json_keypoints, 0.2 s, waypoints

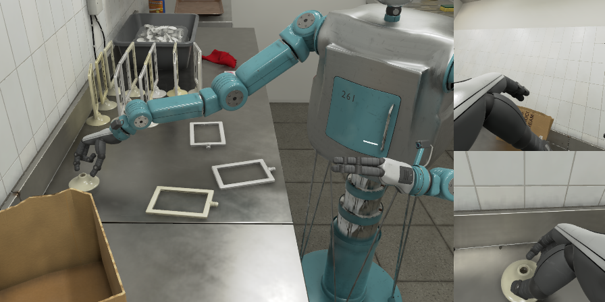R 697 -529 49, 60 19 -78, 30 -96 -1, 27, tips 15 18 125, 15 76 126, 6 43 74. L 432 132 252, 33 -92 -20, -81 -17 -57, 96, tips 15 12 123, 21 -106 124, 4 -106 125. Camera 1168 500 767, -61 -60 -52, -70 71 1
{"right": {"points": [625.4, -552.2, 142.5, 690.3, -507.0, 49.3, 704.2, -552.0, 49.0], "thumb": [15.1, 17.6, 124.6], "index": [15.2, 76.0, 125.6], "middle": [6.1, 43.3, 74.2]}, "left": {"points": [392.2, 242.5, 275.7, 385.6, 122.1, 218.9, 479.2, 141.9, 284.5], "thumb": [15.2, 12.0, 123.1], "index": [21.2, -105.7, 124.2], "middle": [4.1, -106.2, 125.3]}}

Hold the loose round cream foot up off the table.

{"right": {"points": [629.3, -556.6, 129.5, 694.3, -511.7, 36.2, 708.2, -556.2, 36.1], "thumb": [15.0, 17.9, 124.6], "index": [15.1, 75.7, 125.6], "middle": [6.1, 43.4, 73.8]}, "left": {"points": [392.1, 242.6, 275.7, 385.4, 122.2, 218.9, 479.0, 141.9, 284.5]}}
